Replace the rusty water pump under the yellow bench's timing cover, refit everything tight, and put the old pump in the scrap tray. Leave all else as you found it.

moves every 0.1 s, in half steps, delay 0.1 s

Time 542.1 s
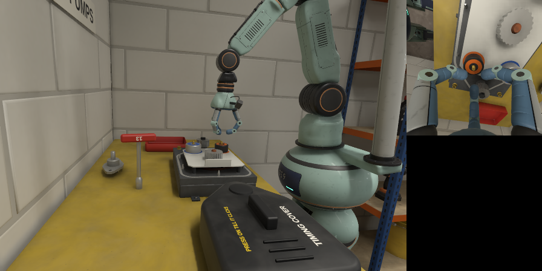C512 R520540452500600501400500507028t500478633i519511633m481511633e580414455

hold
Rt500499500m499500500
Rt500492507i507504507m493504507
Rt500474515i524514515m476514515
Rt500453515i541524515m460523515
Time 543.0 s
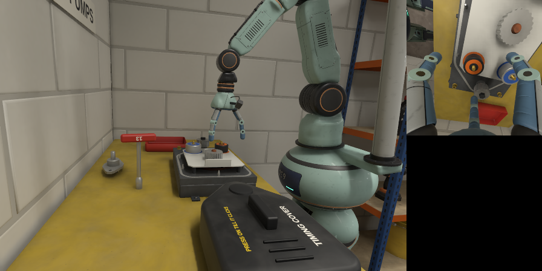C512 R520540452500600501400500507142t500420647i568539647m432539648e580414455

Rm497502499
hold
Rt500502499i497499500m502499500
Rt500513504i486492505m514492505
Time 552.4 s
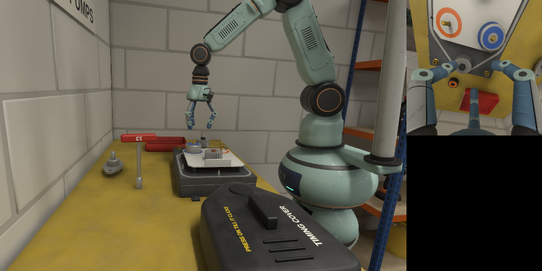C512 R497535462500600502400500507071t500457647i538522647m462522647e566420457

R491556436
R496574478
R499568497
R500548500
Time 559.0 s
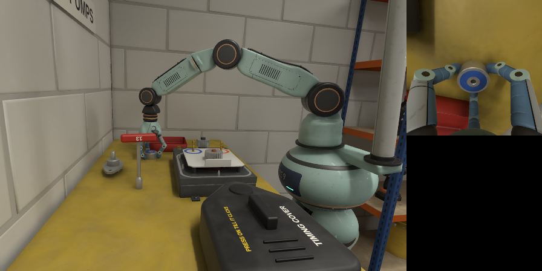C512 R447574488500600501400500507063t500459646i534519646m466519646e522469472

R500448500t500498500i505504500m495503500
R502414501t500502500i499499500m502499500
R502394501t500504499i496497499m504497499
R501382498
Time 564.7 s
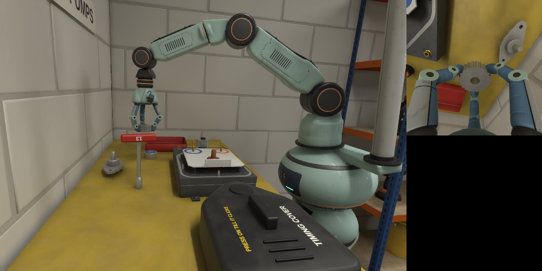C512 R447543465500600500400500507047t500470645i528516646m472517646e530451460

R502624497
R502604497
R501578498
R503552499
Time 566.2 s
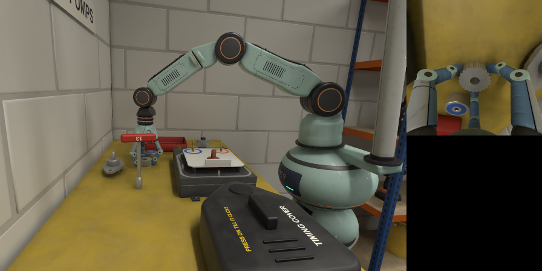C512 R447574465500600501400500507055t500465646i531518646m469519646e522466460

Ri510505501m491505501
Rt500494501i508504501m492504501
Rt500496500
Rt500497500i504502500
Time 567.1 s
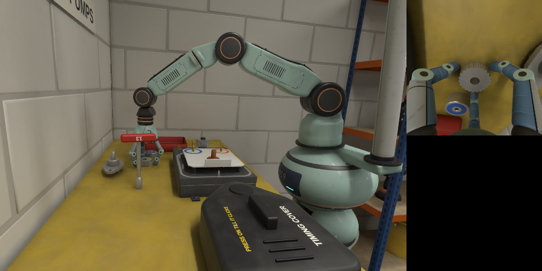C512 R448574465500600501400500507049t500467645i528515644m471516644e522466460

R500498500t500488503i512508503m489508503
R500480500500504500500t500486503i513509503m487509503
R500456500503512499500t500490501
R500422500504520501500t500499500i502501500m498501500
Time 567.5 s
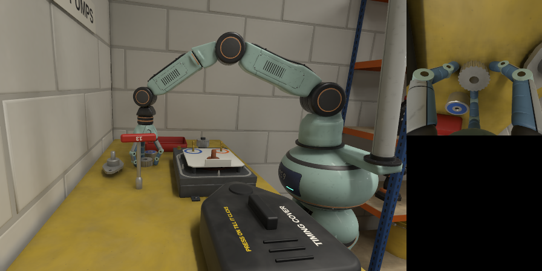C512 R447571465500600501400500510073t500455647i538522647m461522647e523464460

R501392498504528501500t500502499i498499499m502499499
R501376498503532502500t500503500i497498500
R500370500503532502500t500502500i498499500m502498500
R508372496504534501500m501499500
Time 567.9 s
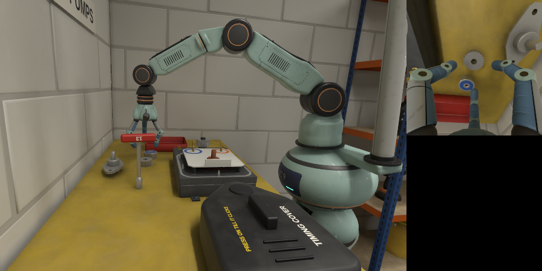C512 R447547465499600504405497530072t500456647i538522647m462522646e530451459

R516376487506538502500
R545412463505538503500
R579454438505536503500
R598482424505536503500
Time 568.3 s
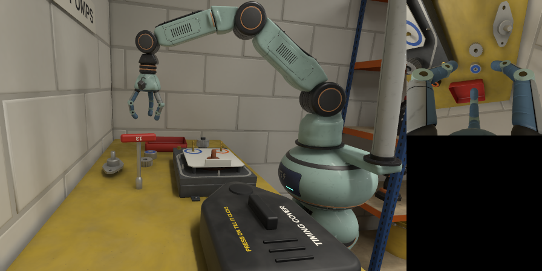C512 R455525459498600508417494555071t500457647i538522647m462522647e542437454

R603494420505534503500
R603500420503534502500
R602500419503534502500
R602500419505534503500
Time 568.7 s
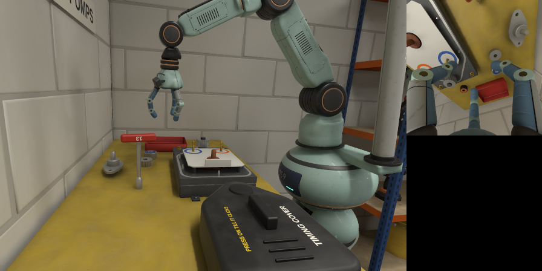C512 R477524442497599513434488575071t500457647i538522647m462522647e559424448

R603502420504532505500
R604500419502532504500
R602500419502534504500
R591520427504536505500
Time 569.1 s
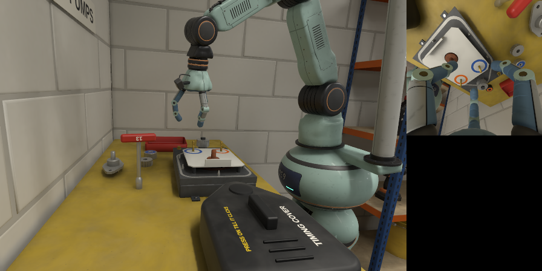C512 R500524424496598517455483588071t500457647i538522647m462522647e572418444

R580546436503538507500
R551558457501532506500
R520558482501522503500
R502538497500512500500
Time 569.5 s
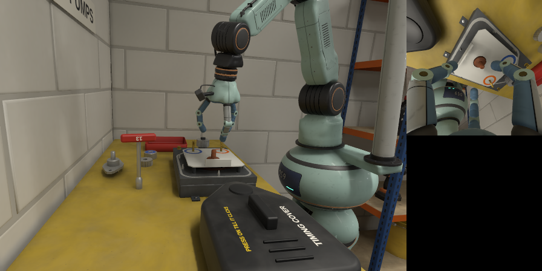C512 R514533413496598521479479595071t500457647i538522647m462522647e572419439

R500514500500504500500
hold
hold
hold
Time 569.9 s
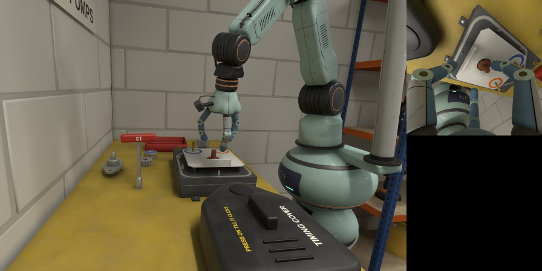C512 R515537413496598521482478596071t500457647i538522647m462522647e571420438

Rt500496501i503502501m497502501
Rt500485503i513507503m487508503
Rt500475502i525514502m475514502
Rt500470500i529517499m471517499
Rt500474497i522513497m478513497
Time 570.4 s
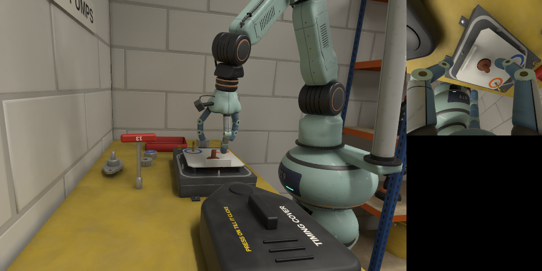C512 R515537413496598521482479596109t500438650i554531650m446531650e571420438

Rm488507497
hold
hold
Rt500503500i497498500m504498500
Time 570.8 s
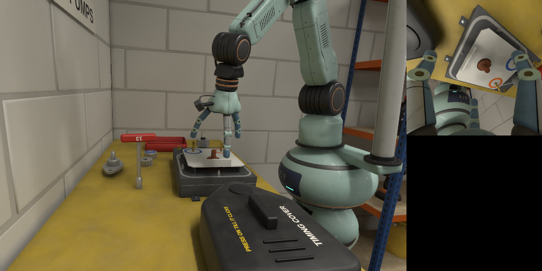C512 R515537413496598521482479596142t500418647i570541647m429541647e571420438

Rt500511502i492496502m508495502
Rt500532507i476486506m524486506
Rt500536506i476486505m524486505
Rt500532503i476486503m524486503
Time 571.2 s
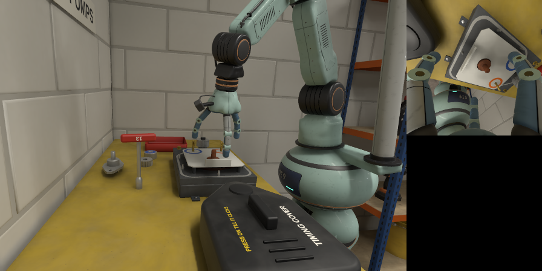C512 R515537413496598521482479596114t500437652i557533651m443533650e571420438

Rt500520500i476486500m524486500
Rt500513498i481489498m520489498
Rt500510497i485491497m515491497
Rt500510495i490494496m510494496
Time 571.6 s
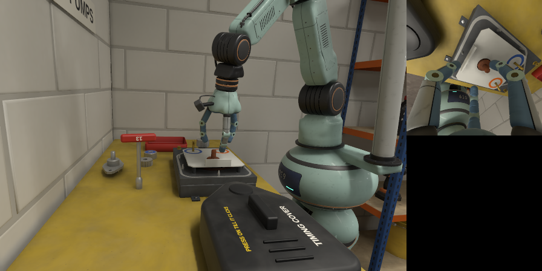C512 R515537413496598521482479596054t500465652i530518651m470517651e571420438

Rt500509495i493496496m507496496
hold
hold
R500522500t500491495i506503486m494503486
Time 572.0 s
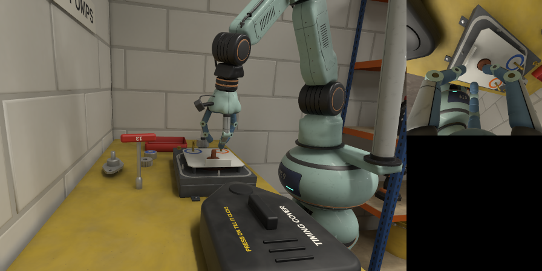C512 R515537413496598521482479596034t500475647i522513647m478512647e571420438

R499544502t500493490i506503486
R497556501t500494487m494504488
R497556501t500501490i498499495m502499495
R499548502t500504495i494497499m506497499
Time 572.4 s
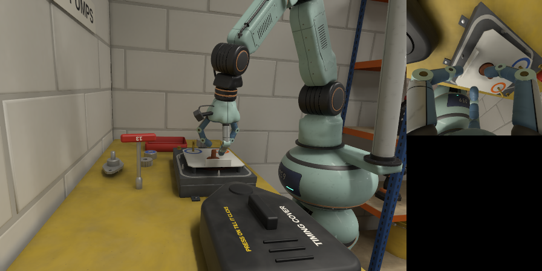C512 R514544413496598521482479596044t500469638i526515634m474515634e567422436

R502538501t500504498i495497499m505497499
R502530501t500506500i495498500m504497500
R500526500t500506500i497498500m503498500
R500516500t500504499i498499499m502499499
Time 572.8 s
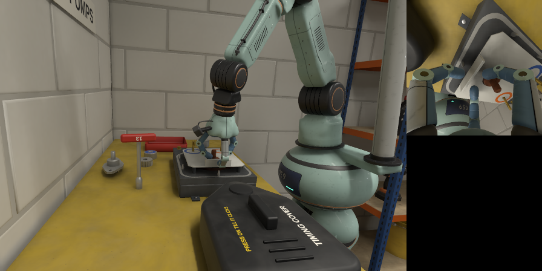C512 R514554413496598521482478596032t500475633i520512633m479512632e562426432

Rt500510495i489493493m512494493
R500500500t500502499i496497498m504498498
Rt500508495i487493492m512493492
Rt500501503i500500504m500500504
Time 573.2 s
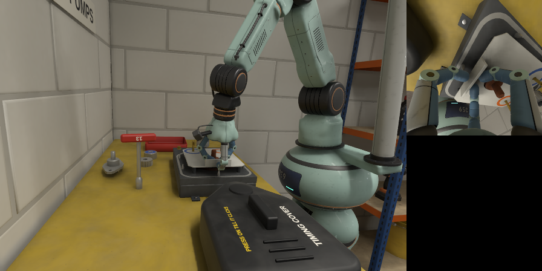C512 R514556413496598521482479596017t500482630i513507629m487508629e561427432

Ri500500504m500500504
Rt500500503i501500505m499501505
Rt500504501i498499502m502499502
Rt500505500i496498500m504498500
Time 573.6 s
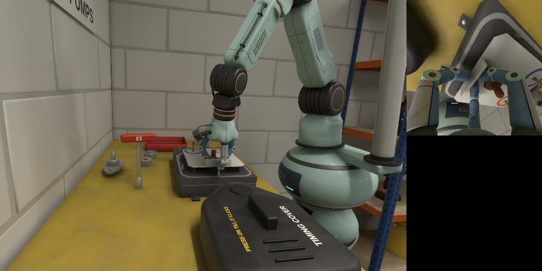C512 R514556413496598521482479596013t500484632i512506632m488507632e561427432

Rt500500501i496498500m504497500
Rt500498500i496497500m504497500
Ri496497500m504497500
Ri495497500m504497500
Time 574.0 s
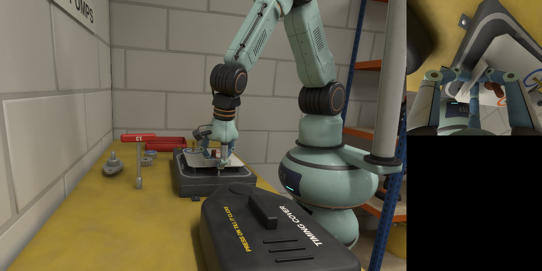C512 R514556413496598521482479596006t500485633i508505633m492505633e561427432

Rt500506497i495497495m505497495
Rt500514491i485491484m515491485
Rt500521484i477487472m523487472
R500498500t500522482i476486470m524486471
R500490500t500522483i475485471m524485472
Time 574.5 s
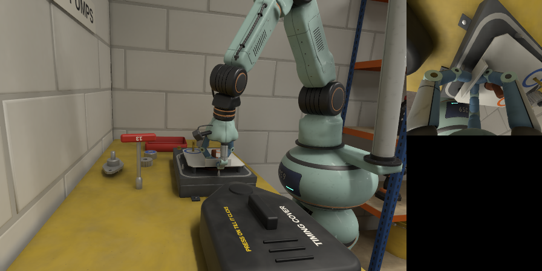C512 R514556413496598521482479596002t500487632i505504632m495504631e561427432

R500482500
R500478500
R500476500m524485471
R500474500
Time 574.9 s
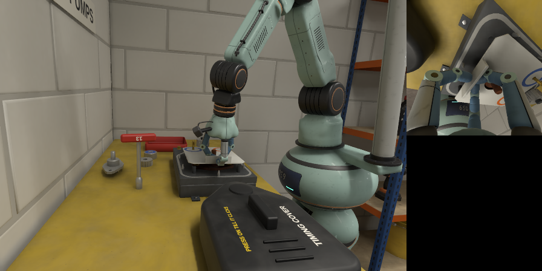C512 R514552413496598520482479596001t500487632i505504632m495504632e564425434

R500474500
R500476500
R500478500
R500478500
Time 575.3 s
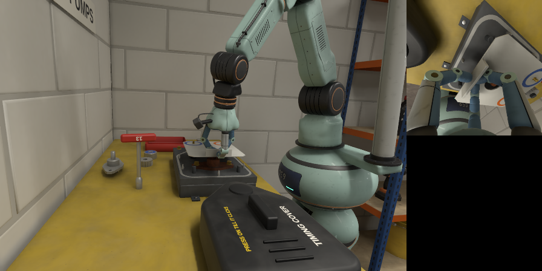C512 R514547413496598520482479596001t500487632i505504632m495504632e566423435

R502480501
R502488501
R500496500
hold
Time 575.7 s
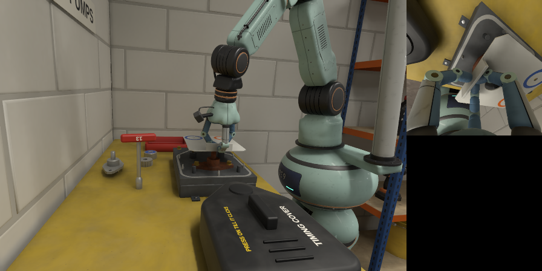C512 R514544413496598520482479596001t500488632i505504632m495504632e568422436

hold
R500474500
R500446500
R497414498502496501500
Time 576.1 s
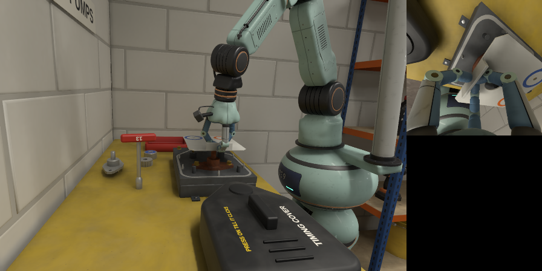C512 R514542413496598520482479596001t500488632i505504632m495504632e569421437

R487398487501484498500
R463418455498452496500
R436454427495422494500
R422480412496406495500
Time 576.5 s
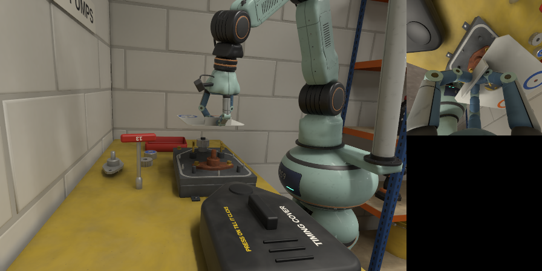C512 R509522407493598517458482589001t500488632i505504632m495504632e573419439

R418494407497398498500
R419500406497396501500
R419504406499396504500
R421520410500402507500
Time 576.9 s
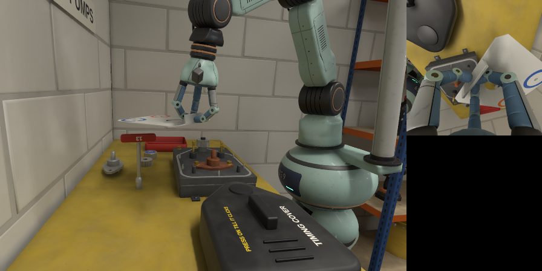C512 R490521386487599506407485535001t500488632i505504632m495504632e562428429

R429542422502412508500
R454578451502444508500
R480610479498476506500
R496626495498494503500
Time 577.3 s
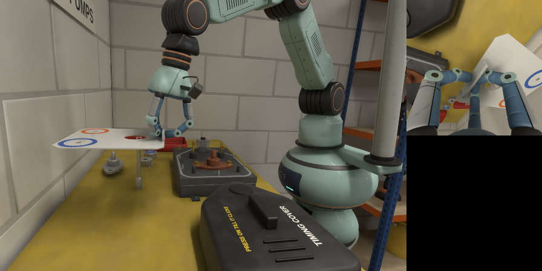C512 R478534372482598499403482483001t500488632i505504632m495504632e552439420

R500628500
R502628501
R501620503
R501598503
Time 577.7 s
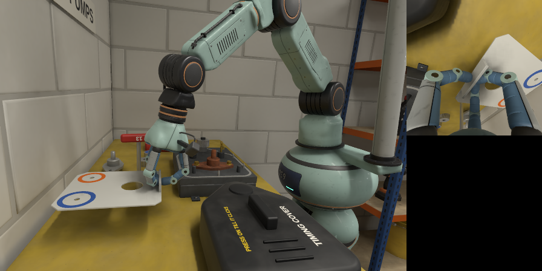C512 R478561371482598499403482482001t500488632i505504632m495504632e544450415

R502572501
R502544501
R502526501
R502512501
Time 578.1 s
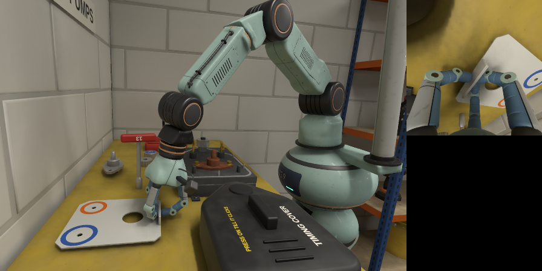C512 R478575372482598498403482482001t500488632i505504632m495505632e541456413

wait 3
Rt500520483i476485471
Rt500514489i483489480m517489481
R498502499t500502497i499498494m501498494
Rt500492501i512505500m489505500
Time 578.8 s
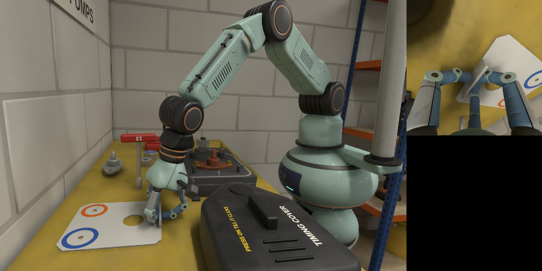C512 R478577372481598498403481482001t500488632i505504632m495505632e540457412

Rt500491502i513506501m487506501
Rt500490502i513506502m488506503
Rt500496501i507504502m493503502
Rt500498500i502501501m498501501
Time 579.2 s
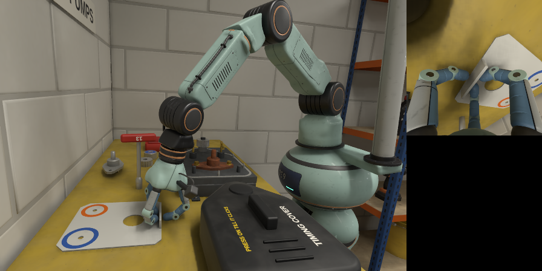C512 R478577372481598498403481482025t500479633i517510632m483510632e541457412

hold
hold
R499486502t500494500i505503500m495503500
R500472500t500485503i514508505m486508505
R500462500500498500500t500486505m487508506
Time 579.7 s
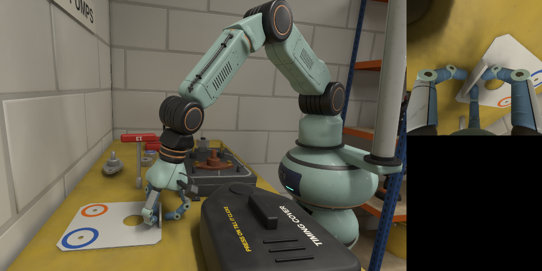C512 R477575372481598498403481482032t500475633i520512633m480512633e541455413

R502456501501494498500t500492504
R500438500504480498500i504502502
R500418500507462497500
R500398500511450495500
